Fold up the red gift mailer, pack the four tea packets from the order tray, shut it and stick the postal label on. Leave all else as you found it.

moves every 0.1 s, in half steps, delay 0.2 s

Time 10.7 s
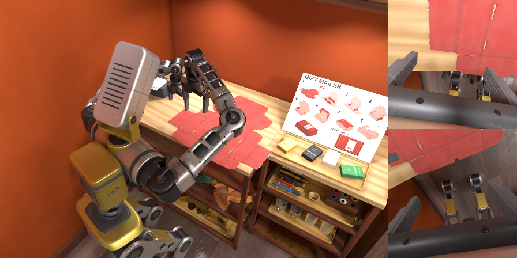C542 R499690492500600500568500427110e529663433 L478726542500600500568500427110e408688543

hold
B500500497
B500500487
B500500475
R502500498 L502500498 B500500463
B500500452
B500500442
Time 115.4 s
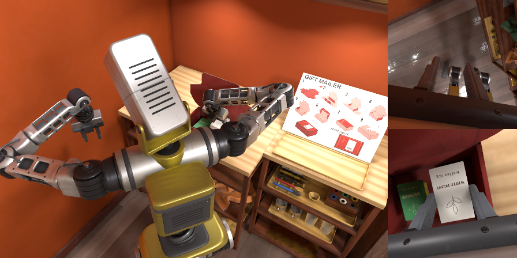C542 R527734514524591533581499441054e579665472 L397704459495599513594500535040e354671400

R500500500
hold
R500504500
R502530498
R502556498
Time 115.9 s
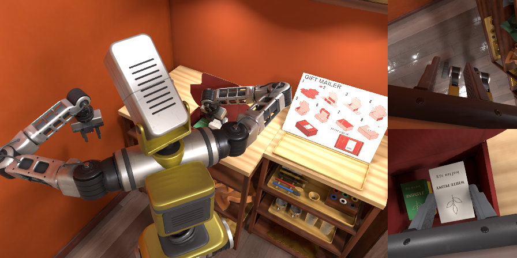C542 R526734515524591533581500441054e578665473 L397704459495599514594500535040e354671399

R502560500
R500552500
R500538498
R500522498
R500510500
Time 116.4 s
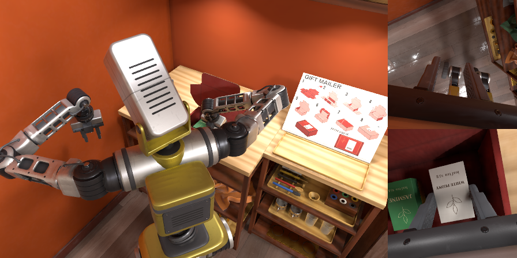C542 R527748515524591533581500441054e576669474 L397704459495599514594500535040e354671400

R500504500500498500514
hold
hold
R500500500
hold
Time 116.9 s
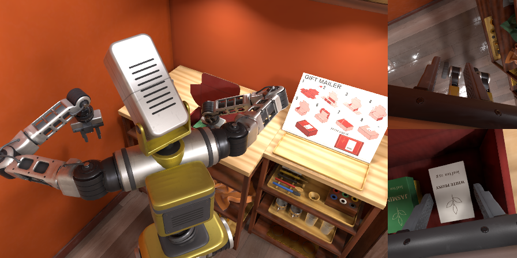C542 R527750515524591533581500442068e576670475 L397704459495599514594500535040e354671399

hold
R500460500
R498422500500502500476
R491414496499502504500
R482422488495504505500
R464432478490510510500e495472505
R446442468484514517500e481472514
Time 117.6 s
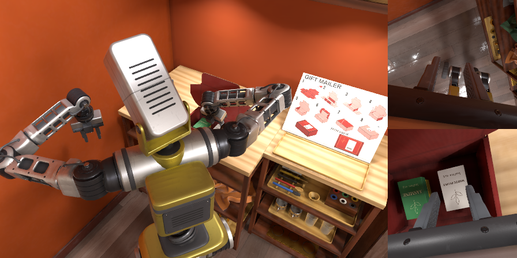C542 R526737514523592533581501441044e578666473 L397704459495599514594500535040e354671399

R437446462482516519500
R435446459480516518500
R435446461479518520500
R437448462480518518500
R446456466481514514500
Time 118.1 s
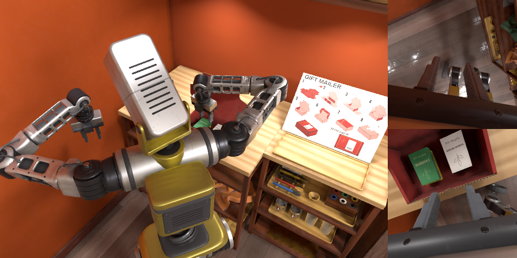C542 R510718504511598515571503430044e574660476 L397704459495599514594500535040e354671399

R456464474485510511500
R473476484490508508500
R486486491
R493496496498502502500
hold
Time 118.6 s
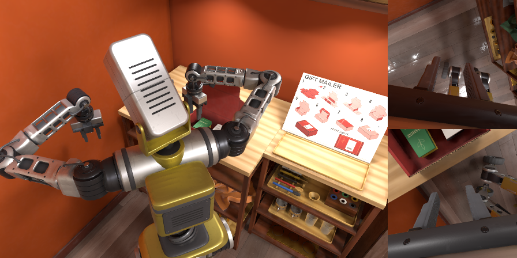C542 R498709497501600501563500422044e568656480 L396704459495599514594500535040e354671400

R500500500
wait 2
B501500494
B503500484
B504500473
R502502500 B506500463
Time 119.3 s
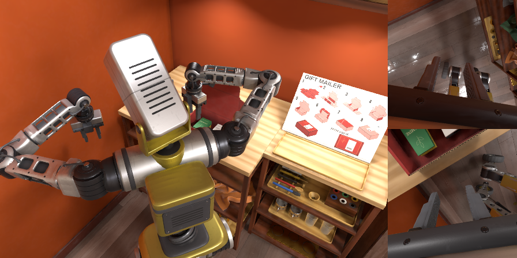C542 R498708497500600500562500421044e568656480 L397704459495599514594500534040e354671400

L502500500 B507500453
L502500502 B509500444
R502500500 B510499437
B511499432
B511499427
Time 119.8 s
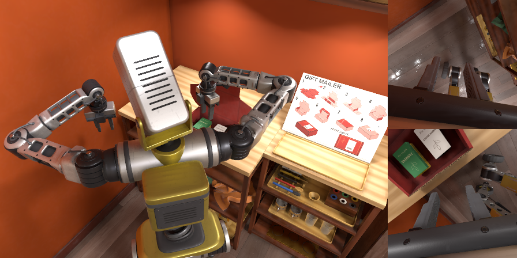C542 R514708496500600500549500413044e581656468 L408704475497599514598500519040e357671424

B512499424
B512499423
L502500500 B512499423
B511499425
B511500429
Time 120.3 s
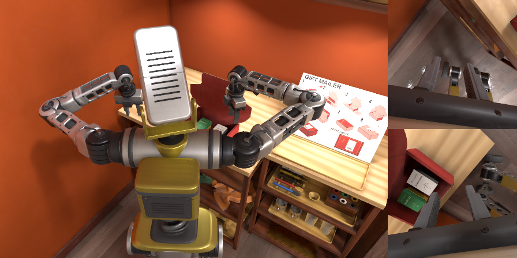C542 R543708489500600500523500403044e599656443 L435704498501599514600500491040e371671463

B510500435
B509499441
L498500500 B508499449
B507500458
B505500468
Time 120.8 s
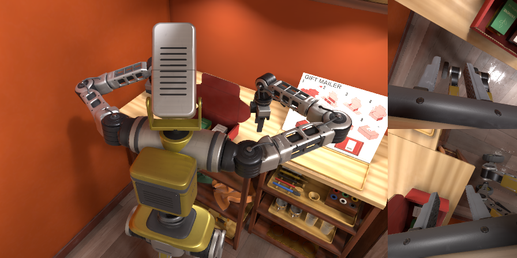C542 R566708475500600500496500400044e608656416 L465704512505599513594500465040e394671495

R498500502 B503500479
B501500490
L498500500
hold
hold
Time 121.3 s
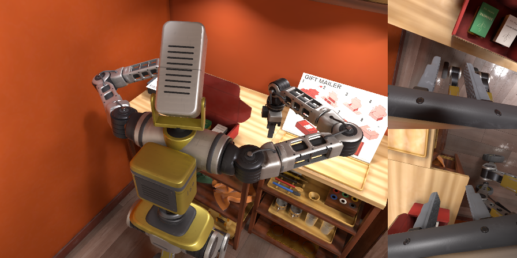C542 R575708467500600500485500401044e610656405 L478704515506599513590500455040e406671506

R500500500 L500500500
hold
hold
R476494538502510500500 L509498533497474497504
R453488578504522501500 L520498568493448492500
R443486594504526501500 L522500580491438492500
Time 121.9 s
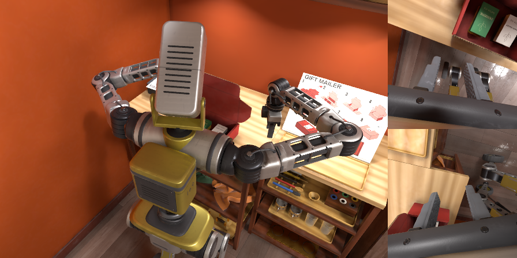C542 R574708468500600500484500401044e610656405 L478704516506599513591500458040e405671506

R442486590504524501500 L522498578491438492500
R442486588506524501500 L522494576491438492500
R448486589506526501500 L524496577491438494500
R466488591506526501500 L526498577493436494500
R487490589506526501500e451490555 L529496574493436494500
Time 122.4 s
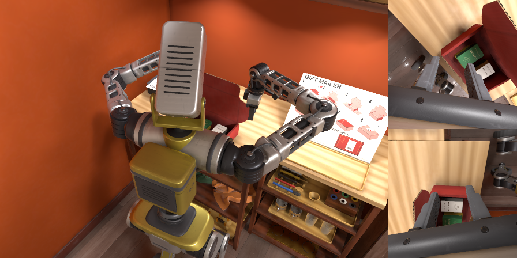C542 R558704493500600504462503408044e600653429 L484703537507599508598492515044e414671510

R510494576506524501500 L536496569493438494500
R526498561506520501500 L541498564493440496500
R526502540504512501500 L540500550493448496500
R515500524502506500500 L535500538495458497500
R506500510502504498500 L523498525498472500500
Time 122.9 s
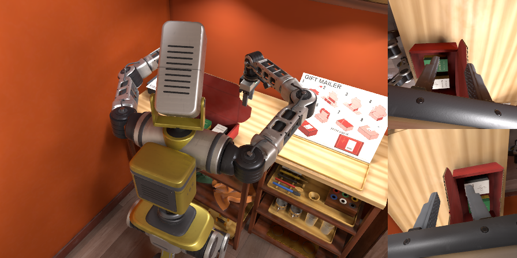C542 R558702514499600508443506418044e588652443 L493703556508600503573492568044e431669513

R502500502 L513498515500484500500
hold
hold
hold
hold
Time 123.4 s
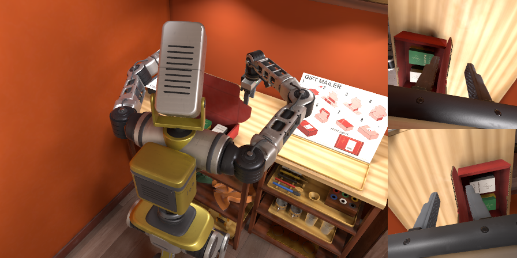C542 R560703516500600509441507420044e587652444 L498702561508600502559493581044e441667514

hold
L502500500
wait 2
L500498500
hold
R500502500 L500502498
R498516500 L503516497
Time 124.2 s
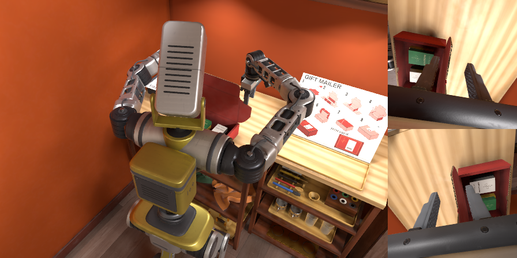C542 R560702516500600509441507420044e587652444 L498702561508600503559493580044e441667514

R498530498 L505530495
R498540500 L503540495
R496542501500500500494 L503544497500500500494
R494534499 L499534496
R495522495500500500478 L495524493500500500485
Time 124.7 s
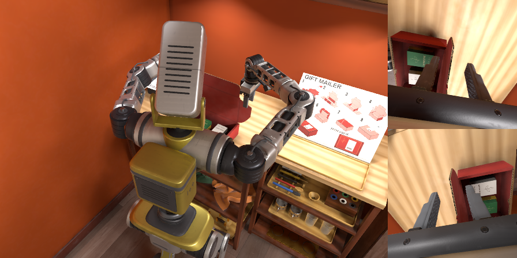C542 R559708515500600509441507420044e587655444 L499708560508600503559493580044e440670514

R495512493 L495512493
R495506493 L495506493
hold
hold
hold
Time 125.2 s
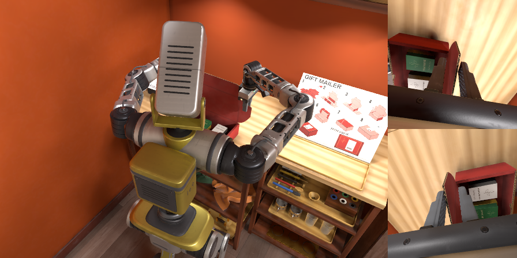C542 R558714514500600509441507420022e588658444 L498714558508600503559493580022e437673513

R500500500500500500478 L500500500500500500478
R498500498
L498500500
hold
hold
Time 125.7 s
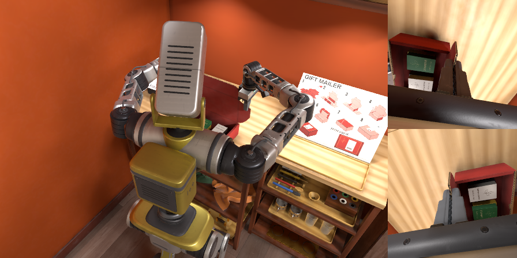C542 R558714514500600509441507420002e588658444 L498714558508600503559493580002e437673513

hold
R497500495502518502500 L497500495498482500500
R492500490502536502500 L494500489498462498500
R486502487503554503500 L492500482498446498500
R483502486503568505500 L492502478497434495500
R476502487505576505500 L494502472497424493500
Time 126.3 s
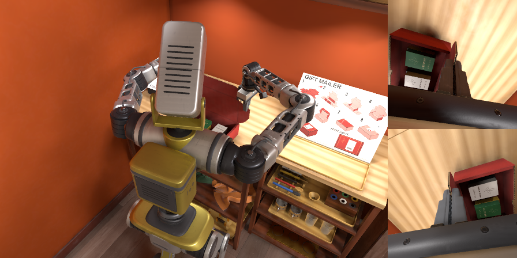C542 R557714513501600509431507428002e589657443 L497714557509600503547493588002e435674513

R472502490507580504500 L496502471497420493500
R469502493507582504500e490486506 L500502469498418491500
R470504498509582504500 L506504471498418489500
R469506500512580503500 L511506470501420488500
R469506501516576501500 L513506470503424484500
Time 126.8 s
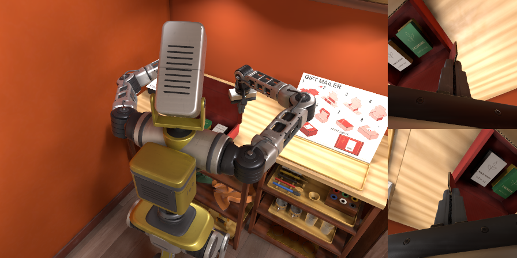C542 R550715510505599513401506492002e588655443 L495714550511599509478494597002e428677512

R473508502520568500500 L512508474506432481500
R477510503523558499500 L511510478507442479500
R480514498526538493500 L504516482515462477500
R485520493530518484500 L497522485523482476500
R486524489531506480500 L493526486528494475500
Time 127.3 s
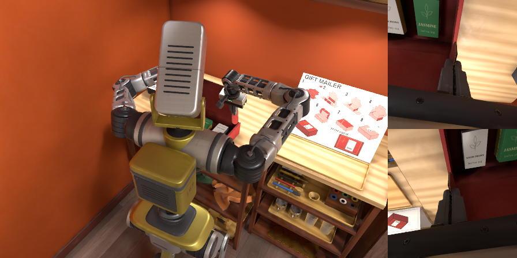C542 R543716510514597521415502552002e584654447 L498716543515597520425498566002e423682510

R490528488532502476500 L491530486530498476500
R492532488532502476500 L492534488532500476500
R492532490531500478500e471510522 L492534490531500478500
R493526494527500481500 L493528492525500481500
R495518497519500486516 L497522495517502485500
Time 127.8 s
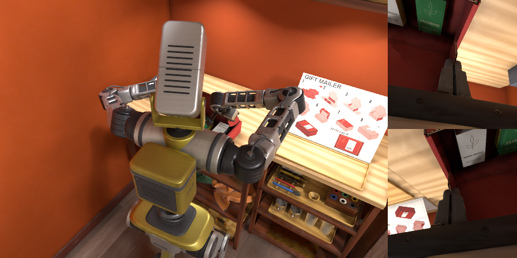C542 R539724507535581548422497563002e581655450 L496723539535580548417503555002e407689503

R498510498 L500514498510502494500
R500504500502500498500 L500506498502500498500
L500502500
R500500498
R494492489
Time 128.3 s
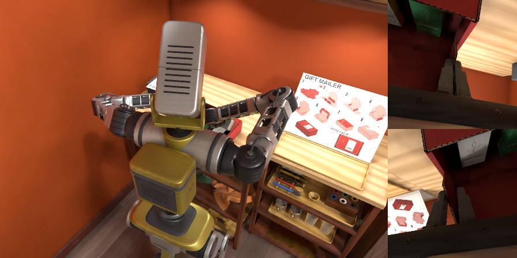C542 R538728506543568559421496562018e576657453 L495728538543568559417503556002e400693497

R486482481
R483478474
R490478469
R519486459
R547492451500500500522e544482467
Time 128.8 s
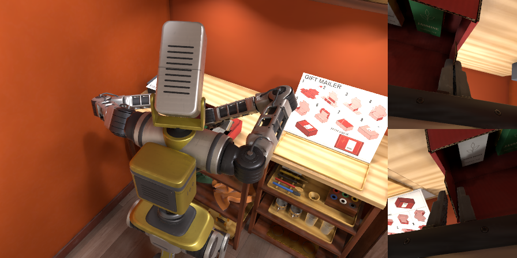C542 R536725502543568559421496562018e575656453 L495728538543568559417504556002e400693497

R555492453502500509500
R544490465505500524500
R522490484508500549500
R500490502513498572500e594524387
R488490510513498583500e586534377
